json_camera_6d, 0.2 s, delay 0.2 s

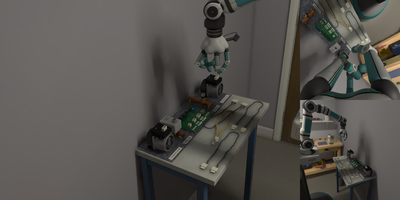R 258 -120 1371, 9 85 52, -56 47 -68, 39, tips 0 28 100, 19 -6 147, 16 22 108, -16 22 108, -19 -6 146. Base. Camera 1010, -9 -85 -52
{"arm": {"position": [0.258, -0.120, 1.371], "rotation": [0.823, 0.232, -0.518, -0.561, 0.475, -0.679], "gripper": 0.039, "thumb": [0.000, 0.028, 0.100], "index": [0.019, -0.006, 0.147], "middle": [0.016, 0.022, 0.108], "ring": [-0.016, 0.022, 0.108], "little": [-0.019, -0.006, 0.146]}, "base": [0.000, 0.000, 0.000]}

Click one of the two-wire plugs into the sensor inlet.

{"arm": {"position": [0.263, -0.091, 1.395], "rotation": [0.699, 0.284, -0.656, -0.708, 0.403, -0.580], "gripper": 0.039, "thumb": [0.000, 0.028, 0.100], "index": [0.019, -0.006, 0.146], "middle": [0.016, 0.022, 0.109], "ring": [-0.016, 0.022, 0.109], "little": [-0.019, -0.006, 0.146]}, "base": [0.000, 0.000, 0.000]}
